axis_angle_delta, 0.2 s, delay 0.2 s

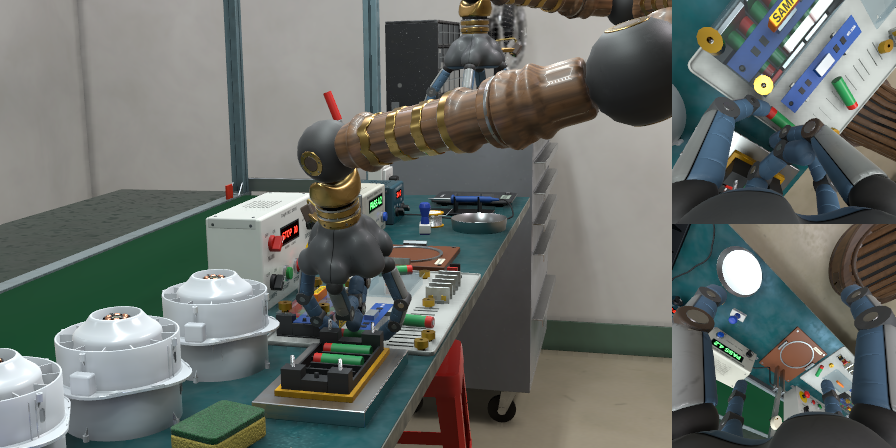R 622 -348 275, 0 0 -100, 0 100 0, 195, tips 0 -110 179, 109 0 179, 0 109 179, -109 0 179. L 658 406 34, -1 -34 -94, -1 -94 34, 0, tips 0 -15 157, 40 -1 180, 0 25 112, -39 0 180. Base. Camera 272 1627 426, 32 -93 -18, -95 -32 -3

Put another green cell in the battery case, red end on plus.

right position: 0.0 0.0 0.0; thumb: 0.0 0.0 0.0; middle: 0.0 0.0 0.0
left position: 0.0 1.4 4.2; rotation: 1.00 -0.04 0.02 2.0; thumb: 0.0 -0.2 -0.1; index: -1.6 0.0 -0.6; middle: 0.0 0.1 0.2; ring: 1.5 0.0 -0.6
base: 0.0 0.0 0.0
